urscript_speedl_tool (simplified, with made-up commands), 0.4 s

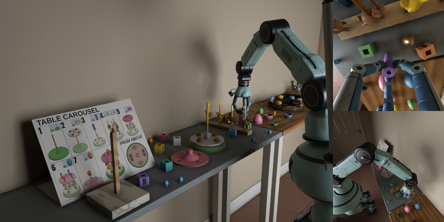R 419 470 1686, 0 100 0, 0 0 100, 21, tips 0 -18 146, 17 9 146, -16 9 147. Base. Camera 1354, -1 26 97, 100 2 0

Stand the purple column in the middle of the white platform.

speedl(in_tool([0.085, -0.025, -0.165, 0.00, 0.00, -0.02]), a=5)
rq_move(243)
set_thumb([0.000, 0.000, 0.000])
set_index([0.000, 0.000, 0.000])
set_middle([0.000, 0.000, 0.000])
set_base([0.000, 0.000, 0.000])
